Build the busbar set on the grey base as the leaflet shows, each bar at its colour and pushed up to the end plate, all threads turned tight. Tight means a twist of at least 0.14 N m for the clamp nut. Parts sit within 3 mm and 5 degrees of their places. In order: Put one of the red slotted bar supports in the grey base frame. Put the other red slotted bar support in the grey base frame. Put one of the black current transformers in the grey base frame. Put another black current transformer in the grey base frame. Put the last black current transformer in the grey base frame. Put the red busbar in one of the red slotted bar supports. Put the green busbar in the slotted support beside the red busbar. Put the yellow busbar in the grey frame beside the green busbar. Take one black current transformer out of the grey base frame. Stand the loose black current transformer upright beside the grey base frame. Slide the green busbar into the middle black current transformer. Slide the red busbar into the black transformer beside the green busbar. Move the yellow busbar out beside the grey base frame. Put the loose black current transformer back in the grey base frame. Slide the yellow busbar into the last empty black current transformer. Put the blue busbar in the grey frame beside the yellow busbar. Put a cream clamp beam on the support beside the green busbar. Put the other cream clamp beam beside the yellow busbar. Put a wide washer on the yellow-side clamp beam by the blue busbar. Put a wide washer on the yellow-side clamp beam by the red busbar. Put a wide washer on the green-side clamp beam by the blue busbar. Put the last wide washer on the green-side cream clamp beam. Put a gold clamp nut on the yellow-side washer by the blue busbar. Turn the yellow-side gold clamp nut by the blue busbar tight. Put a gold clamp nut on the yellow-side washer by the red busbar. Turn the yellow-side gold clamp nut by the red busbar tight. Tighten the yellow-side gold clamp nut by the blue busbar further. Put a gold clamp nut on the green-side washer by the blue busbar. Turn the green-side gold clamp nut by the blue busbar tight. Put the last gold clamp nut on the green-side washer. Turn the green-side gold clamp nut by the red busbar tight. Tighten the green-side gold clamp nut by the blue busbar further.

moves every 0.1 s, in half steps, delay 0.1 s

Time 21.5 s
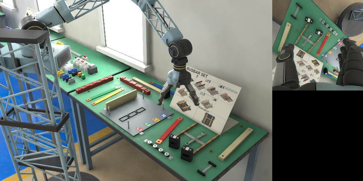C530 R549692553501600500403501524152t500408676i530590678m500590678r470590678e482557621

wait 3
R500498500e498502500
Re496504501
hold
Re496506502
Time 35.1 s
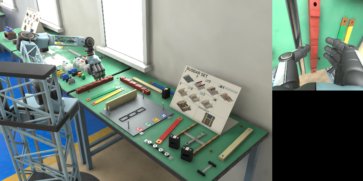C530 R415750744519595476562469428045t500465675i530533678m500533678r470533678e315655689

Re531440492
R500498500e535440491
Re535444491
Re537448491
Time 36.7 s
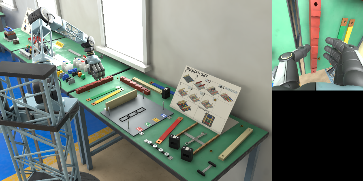C530 R415750744520595476562469428045t500465675i530533678m500533678r470533678e350616682

Re547478492
Re547480492
Re547482492
Re547484492
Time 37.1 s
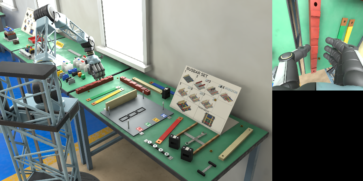C530 R415750744520595476562469428045t500465675i530533678m500533678r470533678e363611680

R500498500e547486492
Re547488492
Re545490492
hold
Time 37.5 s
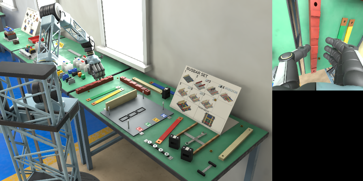C530 R415750744520595476562469428045t500465675i530533678m500533678r470533678e372608678

Re516496498
hold
hold
hold
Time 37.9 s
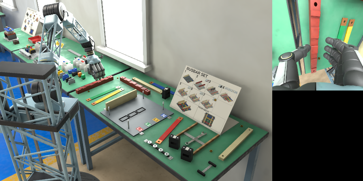C530 R416750744520595476562469428045t500465675i530533678m500533678r470533678e374608678

hold
R520496497500486500500
R546490494500472500500
R569488491500458500500
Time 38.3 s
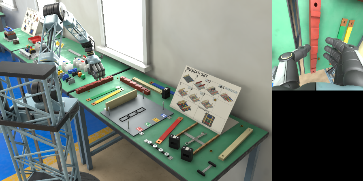C530 R417750744521595477565469431045t500465675i530533678m500533678r470533678e375607678

R586490491500446500500
R596494492502440500500
R600496493502438500500
R600500491500436500500
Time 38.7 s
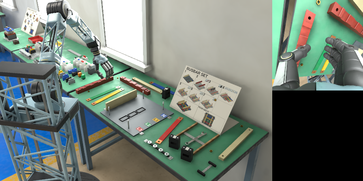C530 R437748742529595488588469464045t500465675i530533678m500533678r470533678e386602672

R599500489500436500500
R595498486502438502500e581482459
R590494482502440502500e587482452
R585492483502444500500e579486453
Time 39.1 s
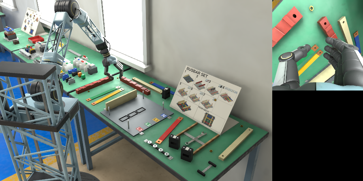C530 R455748740531595500595469503045t500465675i530533678m500533678r470533678e398600667

R579494484502448500500e566490461
R576498482502450500500e558496466
R579500484502452500500e562502468
R575504488500454500500e571508469
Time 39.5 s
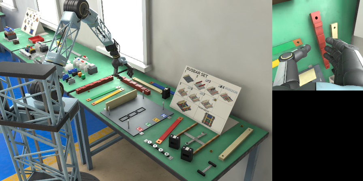C530 R473747736528595513586469540045t500465675i530533678m500533678r470533678e413598658

R558514493500466502500e562514478
R534522496502480502500e545516488
R514516498502490500500e524510495
Re508502497
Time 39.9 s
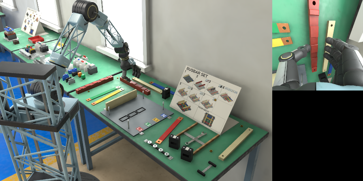C530 R485750734523595519574470561045t500465675i530533678m500533678r470533678e426601653

hold
hold
hold
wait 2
R496514499500502500500
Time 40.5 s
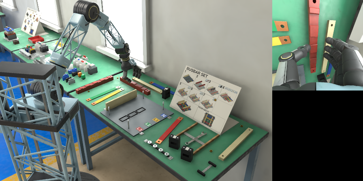C530 R486750734523595520572469562045t500465675i530533678m500533678r470533678e427601653

R494528497
R494538497
R496540497t500501500i500498500m500498500r500498500
R498534496t500504500i500495500m500495500r500495500
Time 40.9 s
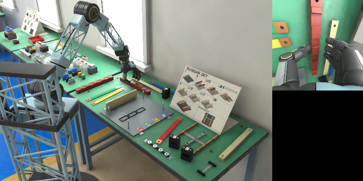C530 R485756734524595520573469561045t500465675i530533678m500533678r470533678e427604657

R498526498t500508500i500492500m500492500r500492500
R500514500t500510500i500490500m500490500r500490500
Rt500504500i500498500m500498500r500498500
Rt500504499i500498499m500498499r500498499
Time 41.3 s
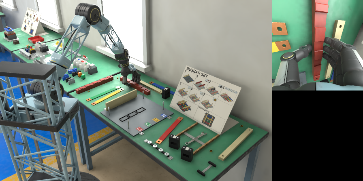C530 R485761734524595520573469561031t500471675i530526678m500526678r470526678e427606659

R500500498t500512496i500494498m500494498r500494498
Rt500521492i500489496m500488496r500488496
Ri500489496r500488496
Rt500521491i500487496m500487496r500486496
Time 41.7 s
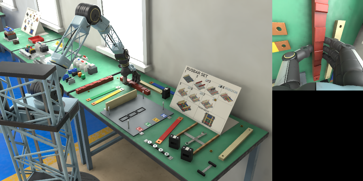C530 R485761734524595520573469561026t500475675i530524677m500524677r470524677e428606659

hold
Ri500488497r500487497
R500500500500502500500
hold
hold
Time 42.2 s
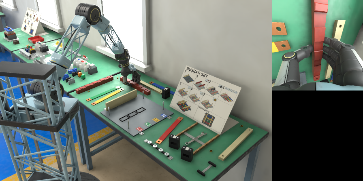C530 R485761734524595520573469560025t500475675i530523677m500524677r470524678e427606659

hold
R500482498
R499468494500496500500
R498458486500490500500
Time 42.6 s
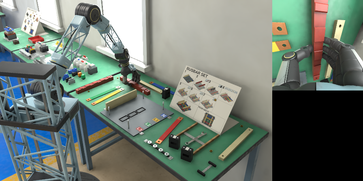C530 R485759733523595520573469561025t500474675i530523677m500523677r470523678e427604657

R498456472500482500500
R498458454500470500500
R496460438500462500500e528462420
R495462428500458500500e521460417
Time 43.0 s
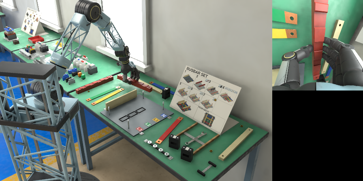C530 R484751724519595524559469575025t500474675i530523677m500523677r470523678e432597643

R490462423500458500500e519462413
R489464417500458500500e516464409
R489466413500460500500e514468409
R489470413500460500500e513472412
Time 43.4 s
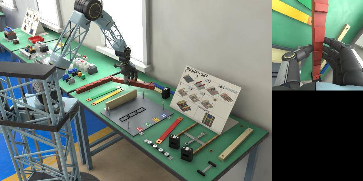C530 R482745709512595528537469588025t500474675i530523677m500523677r470523678e434591629

R488474411500460502500e507476416
R488480409500458502500e504480423
R486482409500458500500e501482427
R486486411498458500500e498484436
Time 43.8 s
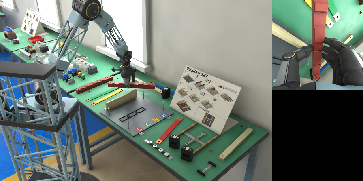C530 R479740690503595531509469595025t500474675i530523677m500523677r470523678e436585611

R489490415498456500500e495488446
R490494421500456500500e498494450
R490494425500456500500e505498449
R493496430500456502500e512502450
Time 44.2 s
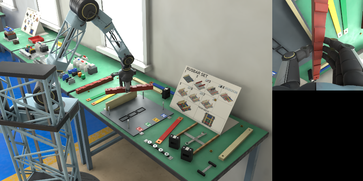C530 R475739671492595530474469592025t500474675i530523677m500523677r470523678e435582595

R496498436500456502500
R497500444500456500500
R498500452500460500500
R499504462500468500500
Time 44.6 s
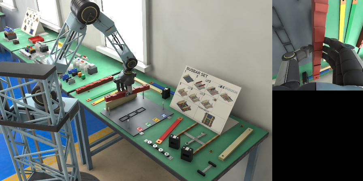C530 R474739659484595526450469581025t500474675i530523677m500523677r470523678e438583588

R499514476500478500500
R498518488498488500500
R499510496
R500500500500500498500
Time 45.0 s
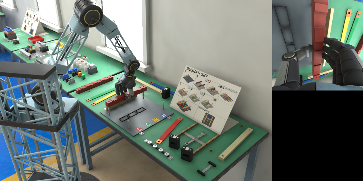C530 R474743655480595523439469573025t500474675i530523677m500523677r470523678e442585585

hold
R500496500
hold
hold
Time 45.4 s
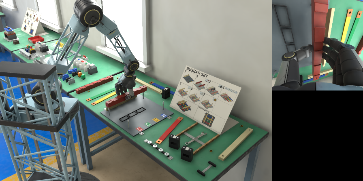C530 R474743655480595523439470573025t500474675i530523677m500523677r470523678e442585585

hold
R495490495
R493486489502500498500t500522491m500489497r500488495
R495488491
hold
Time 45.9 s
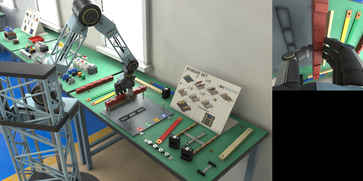C530 R473741653481595524439470573025t500474675i530523677m500523677r470523678e440584584

hold
hold
hold
hold
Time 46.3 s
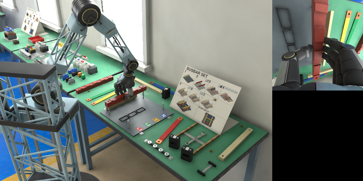C530 R473741653481595524439470573025t500474675i530523677m500523677r470523677e439584584

hold
R498498500499498496500
R498500500
R498500500
R500502498
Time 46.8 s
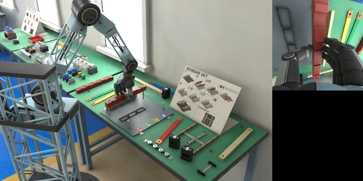C530 R473742654482596523437471572025t500474675i530523677m500523677r470523677e439583585

R500504498
R500504500
R500504500
R500504500
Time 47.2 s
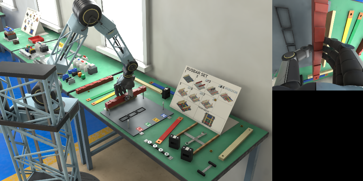C530 R473743653482596523438471572025t500474675i530523677m500523677r470523677e440584585

R500504500
R500502500
R500500498
hold
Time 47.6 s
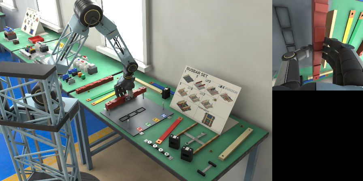C530 R473745653482596523438471573025t500474675i530523677m500523677r470523677e442585585

hold
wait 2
R500514500
R500532500
R500542500
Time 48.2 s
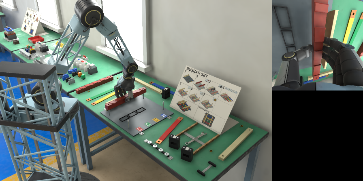C530 R473747653482596523438471573025t500474675i530523677m500523677r470523677e443586585

R500540498
R498536498
R500530498
R500522500
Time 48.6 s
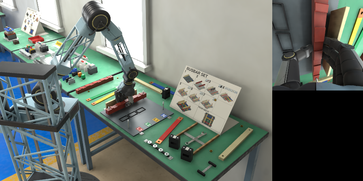C530 R473757653482596523438471573025t500474675i530523677m500523677r470523677e450591587

R500512500
hold
R500498498
hold
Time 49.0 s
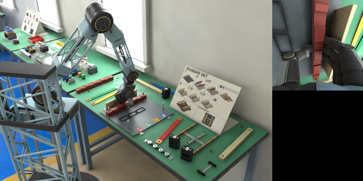C530 R473759653482596523438471572025t500474675i530523677m500523677r470523677e453594588

hold
R502498500t500517494i500492498m500492498r500491497
R502496498t500506498i500497499m500497499r500497499
Rt500499500i500501500m500501500r500501500
R502496498
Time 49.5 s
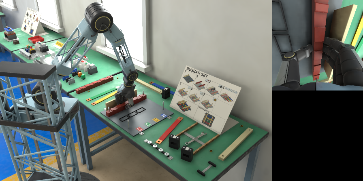C530 R473759653482596523438471573028t500473675i530524678m500524678r470524678e453594588

R502494498t500499500
Rt500499500i500500499m500500499r500500499
Rt500498500i500501500m500501500r500501500
hold
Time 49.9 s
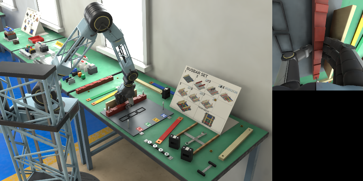C530 R473759653483596523437471572030t500472675i530526678m500526678r470526678e452593588

Rt500499500
Rt500501499i500499499m500500499r500499499
R500496500t500501500m500499499
R500478500
R500458500t500499500i500501499m500501499r500501499
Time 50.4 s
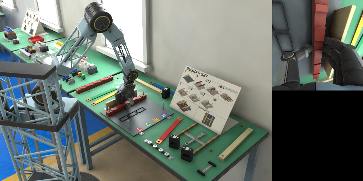C530 R473757653483596523438471572031t500472675i530526677m500526677r470526677e451592587

R495448505498500498500t500494500i500506500m500506500r500506500
R488450516496500497500t500494501i500507501m500507501r500507501
R471458538491500495500t500495501e453470526
R453466559487498492500t500497501i500503501e461478539
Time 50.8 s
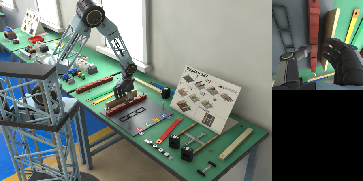C530 R472748655484596521437474573041t500467675i530531677m500532677r470531677e444586588

R441476574487498490500e466484551
R434482583487500490500t500498500e473490556
R430490584489500491500e487500554
R430492584491500493500e497506551
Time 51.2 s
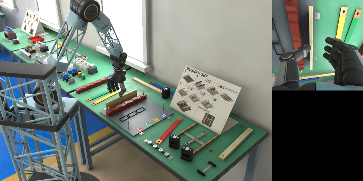C530 R459743671491599511435486575044t500465676i530533678m500533678r470533678e436583598

R432496583493500495500e493508557
R432500581496500497500r500501500
R430502582498500498500
R432502581498500498500
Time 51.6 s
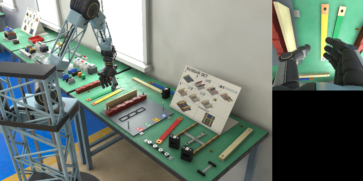C530 R444742689495600506435492575045t500464676i530533678m500533678r470533678e434584611

R432504581
R432506583
R432506583
R434504585
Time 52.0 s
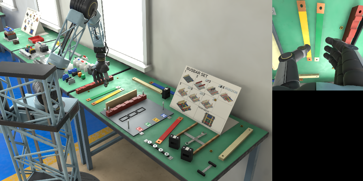C530 R430743707496600505435493575045t500464676i530533678m500533678r470533678e430587626

R434506585500500500500
R436508585500500498500
R440508582500500498500e482530565
R443508576
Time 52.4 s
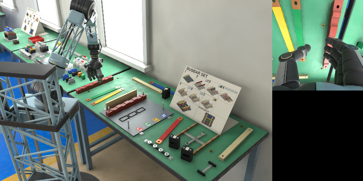C530 R416745726496600504435495575045t500464676i530533678m500533678r470533678e425592641

R461516554500500500500e478524551
R476522533
R490516515
hold
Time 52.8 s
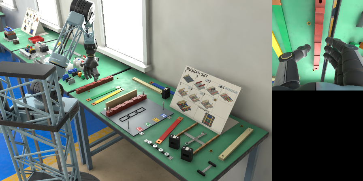C530 R408748736497600503435495576045t500464676i530533678m500533678r470534678e422597652

R500500498
hold
hold
hold
hold
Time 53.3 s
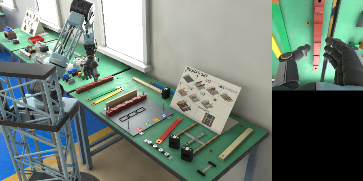C530 R408749736497600504435495575045t500464676i530533678m500533678r470534678e421598653

R496516499
R493534495
R493544495500502498500
R496542499t500501500i500498500m500499500r500499500
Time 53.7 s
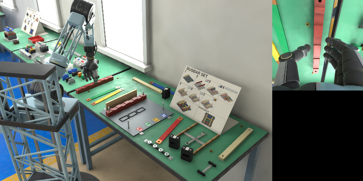C530 R407754736497600504435495576045t500464676i530533678m500533678r470534678e421599655

R498538498t500505500i500495500m500495500r500495500
R500532500t500508500i500491500m500492500r500492500
R502516500t500511500i500489500m500490500r500490500
R500504500t500501500i500499500m500500501r500500501
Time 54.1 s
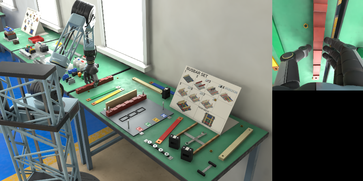C530 R407761736497600504435495576035t500469676i530527678m500527678r470528678e421603660

Rt500507498i500497499m500497499r500497499
Rt500514495i500493497m500493498r500493498
Rt500524491i500486496m500486496r500486496
Rt500522491i500486496m500487496
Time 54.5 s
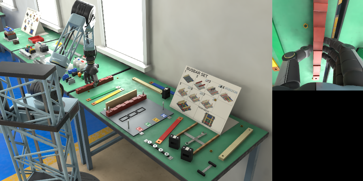C530 R407761736497600504435495576025t500475675i530523677m500523678r470524677e421603660

Rt500522491
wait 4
R502482500
R503468496
R516462480
R530464464
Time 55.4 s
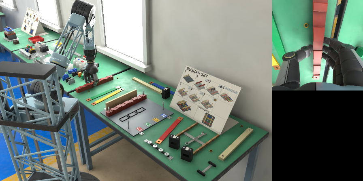C530 R408758735497600504435495576024t500476675i530523678m500523678r470523678e421600656

R547470443
R559474430
R566476421
R568476421
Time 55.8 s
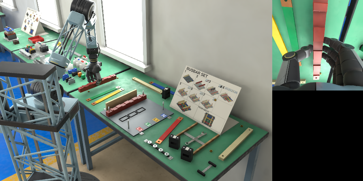C530 R416753724497600504435495576024t500476675i530523678m500523678r470523678e424595647

R568476421
R571476422
R571474422
R571474422e521480429
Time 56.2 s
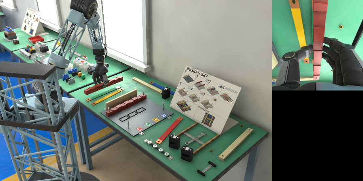C530 R431748707497600504435495576024t500476675i530523678m500523678r470523678e429589632

R569476422e521482429
R573478422e513484432
R571478422e507486432
R571478422r500488496e504486435
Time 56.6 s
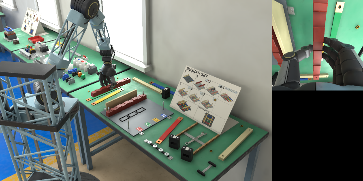C530 R448743688497600504435495576024t500476675i530523678m500523678r470523678e433584613

R570480420e500486437
R568482421
R568482421
R570482420
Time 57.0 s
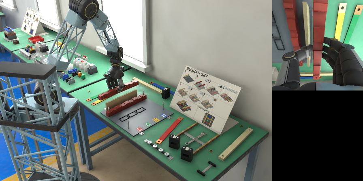C530 R463740671497600504435495576024t500476675i530523678m500523678r470523678e434582599

R568486419
R568488419
R566490417
R566490417
